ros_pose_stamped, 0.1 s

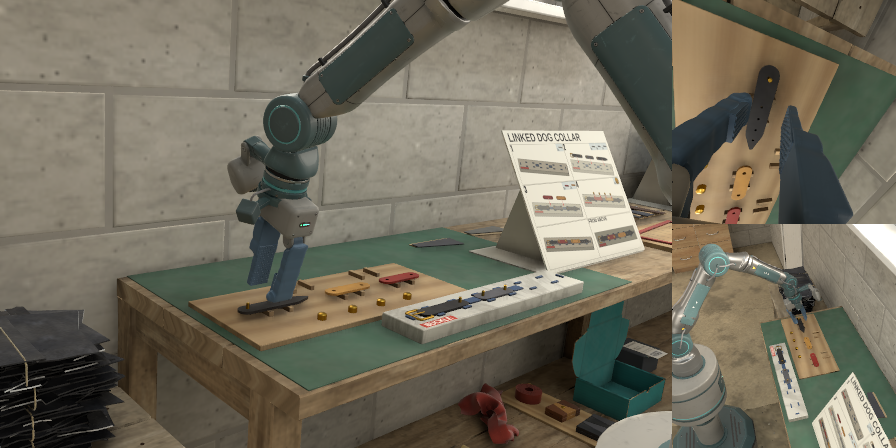R 658 124 877, 29 -1 -96, 96 -1 29, 38. Camera -97 691 1185, 71 -67 -23, -67 -74 8
pose: {position: {x: 0.6579, y: 0.1235, z: 0.8766}, orientation: {x: 0.703, y: 0.696, z: 0.101, w: 0.106}}
gripper: {position: 0.0378}

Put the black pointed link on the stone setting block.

pose: {position: {x: 0.6581, y: 0.1222, z: 0.8760}, orientation: {x: 0.703, y: 0.696, z: 0.101, w: 0.106}}
